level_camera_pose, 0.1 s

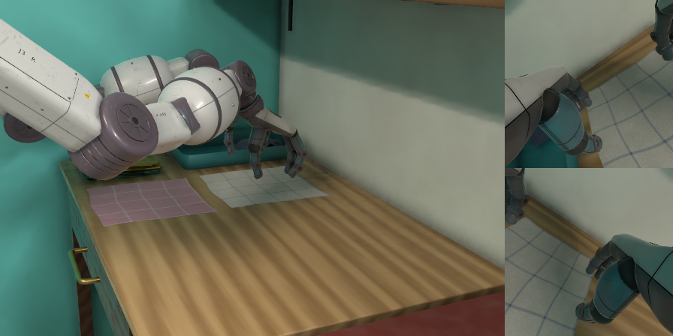R 59 468 1459, 0 100 -1, 93 0 37, 62, tips 21 17 153, 30 99 154, 6 99 154. L -12 465 1648, 1 100 1, -93 1 -36, 62, tips 21 -17 153, 30 -99 154, 6 -100 154. Base. Camera 543, 0 30 95, 100 -1 0
R515617615500600499593500537062t500500500i500500500m500500500 L497616662501600501407501464062t500500500i500500500m500500500 B500500500

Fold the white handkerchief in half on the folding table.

R515618615500600499593500537062 L497618662501600501407501464062m500501500
